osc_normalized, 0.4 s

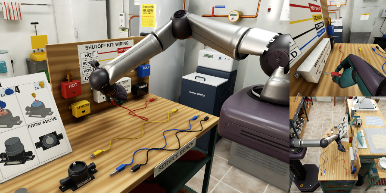R 662 94 98, 61 -11 -78, -17 -99 0, 3, tips 16 33 124, 16 57 126, 6 45 63, -10 43 56, -22 42 51. Base. Camera -41 624 467, 64 -68 -37, -72 -69 2

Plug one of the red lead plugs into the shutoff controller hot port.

[0.027, -0.003, -0.003, -0.001, 0.002, 0.013, 1.00, 0.000, 0.000, 0.000, 0.000, 0.000, 0.000, 0.000, 0.000, 0.000, 0.000, 0.000, 0.000, -0.002, 0.000, 0.007, 0.000, 0.000, 0.000]
